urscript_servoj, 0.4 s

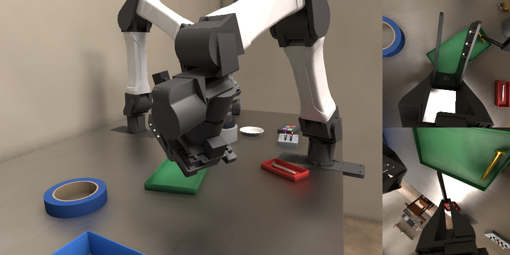R joints 80 2 117 26 105 -54, 201 63 951, 34 51 -79, -66 -48 -59, 13. L joints 17 32 81 79 61 76, 366 83 943, -31 -42 -85, -87 49 8, 50. Camera 820 379 1135, -83 -50 -26, -51 86 -1
servoj([1.3992, 0.0272, 2.0435, 0.4587, 1.8240, -0.9475]) # right
rq_move(212) # right
servoj([0.2904, 0.5552, 1.4218, 1.3727, 1.0594, 1.3185]) # left
rq_move(86) # left

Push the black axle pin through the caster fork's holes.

servoj([1.4157, -0.0384, 2.1892, 0.1419, 1.8609, -1.1256]) # right
rq_move(246) # right
rq_move(120) # left
